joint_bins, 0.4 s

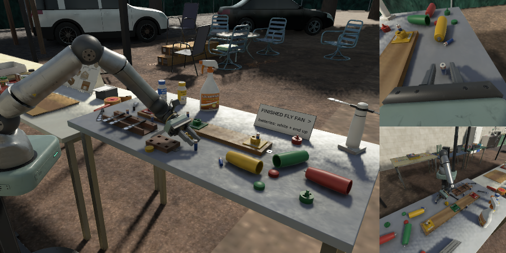R joints -13 50 16 93 -100 60 -46, 707 108 40, 69 -55 -47, -62 -79 0, 34. Torso joints 500. Base. Camera 683 -922 566, 1 91 -41, 100 -1 0

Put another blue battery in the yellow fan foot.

128 128 128 128 128 128 128 27 128 128 128 128
